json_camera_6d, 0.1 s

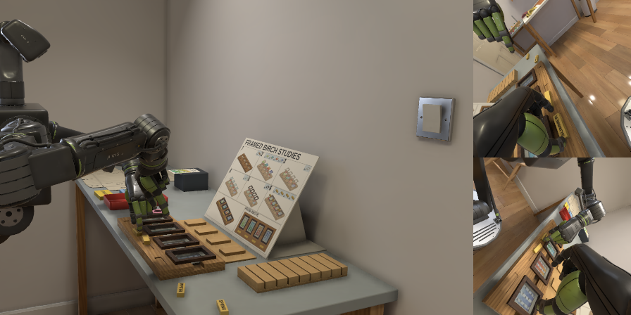R -184 114 1129, 30 89 35, -51 -16 85, 43, tips 15 7 125, 15 86 126, 6 43 74, -10 41 66, -21 39 60. L -280 184 1341, 1 98 18, -44 -16 89, 32, tips 15 -15 125, 15 -79 125, 6 -44 73, -10 -40 65, -21 -39 58. Base. Camera 461, 3 -99 -16
{"right": {"position": [-0.184, 0.114, 1.129], "rotation": [-0.811, 0.425, -0.402, -0.505, -0.162, 0.848], "gripper": 0.043, "thumb": [0.015, 0.007, 0.125], "index": [0.015, 0.086, 0.126], "middle": [0.006, 0.043, 0.074], "ring": [-0.010, 0.041, 0.066], "little": [-0.021, 0.039, 0.060]}, "left": {"position": [-0.280, 0.184, 1.341], "rotation": [-0.900, 0.088, -0.426, -0.435, -0.158, 0.886], "gripper": 0.032, "thumb": [0.015, -0.015, 0.125], "index": [0.015, -0.079, 0.125], "middle": [0.006, -0.044, 0.073], "ring": [-0.010, -0.040, 0.065], "little": [-0.021, -0.039, 0.058]}, "base": [0.000, 0.000, 0.000]}

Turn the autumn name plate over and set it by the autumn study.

{"right": {"position": [-0.187, 0.118, 1.136], "rotation": [-0.835, 0.369, -0.409, -0.492, -0.168, 0.854], "gripper": 0.040, "thumb": [0.015, 0.008, 0.125], "index": [0.015, 0.085, 0.126], "middle": [0.006, 0.043, 0.074], "ring": [-0.010, 0.041, 0.065], "little": [-0.021, 0.039, 0.060]}, "left": {"position": [-0.280, 0.164, 1.340], "rotation": [-0.900, 0.088, -0.427, -0.436, -0.158, 0.886], "gripper": 0.038, "thumb": [0.015, -0.011, 0.124], "index": [0.015, -0.083, 0.125], "middle": [0.006, -0.044, 0.075], "ring": [-0.010, -0.041, 0.066], "little": [-0.021, -0.039, 0.060]}, "base": [0.000, 0.000, 0.000]}
